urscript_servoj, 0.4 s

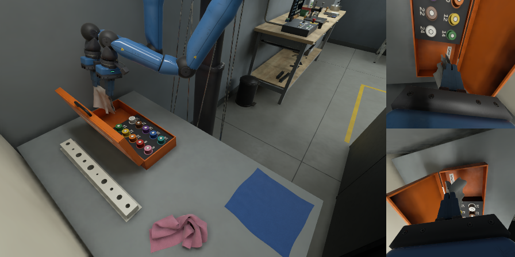R joints 12 -2 125 8 -108 -99, 446 -269 220, 26 7 -96, -96 1 -26, 2. L joints -50 22 93 -10 -103 -44, 445 -156 220, 26 -3 -96, 97 0 26, 2. Torso joints 845. Base. Camera 778 590 701, -58 -44 -69, -64 77 4
servoj([0.2115, -0.0325, 2.1767, 0.1315, -1.8927, -1.7302]) # right
rq_move(250) # right
servoj([-0.8666, 0.3793, 1.6288, -0.1816, -1.8010, -0.7690]) # left
rq_move(250) # left
set_torso([0.845])
set_base([0.000, 0.000, 0.0000])

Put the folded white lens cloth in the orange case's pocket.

servoj([0.2201, -0.0302, 2.1702, 0.1350, -1.8902, -1.7364]) # right
rq_move(255) # right
servoj([-0.8692, 0.3860, 1.6158, -0.1827, -1.7969, -0.7671]) # left
rq_move(254) # left
set_base([-0.001, 0.002, 0.0001])
